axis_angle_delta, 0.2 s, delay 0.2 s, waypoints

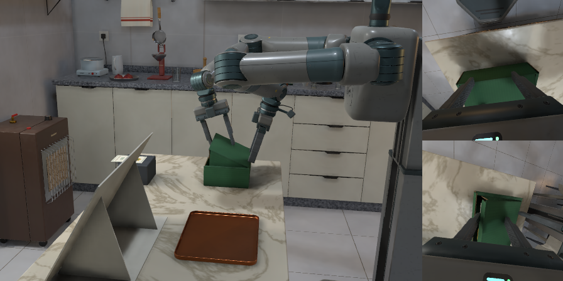R 569 -64 107, -32 -2 -95, -95 -5 32, 71. L 447 -26 86, 27 1 -96, -5 100 0, 110. Base. Camera 341 1572 595, 16 -95 -28, -99 -17 2

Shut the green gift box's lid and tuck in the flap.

right position: 1.0 0.0 -1.0; rotation: 0.06 -1.00 -0.01 11.8; gripper: 7.5
left position: 0.2 0.0 -0.8; rotation: -0.13 0.81 -0.57 0.6
base: 0.0 0.0 0.0
